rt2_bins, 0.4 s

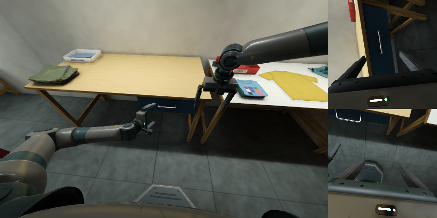R 545 -194 929, 0 0 -100, -1 -100 0, 128. L 604 122 764, 84 -32 -45, -47 1 -88, 128. Base. Head 5 48. Camera 133 7 1352, 66 6 -75, 9 -100 0

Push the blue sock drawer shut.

0 128 128 128 128 128 128 0 92 154 144 128 128 128 0 128 128 128 128 128
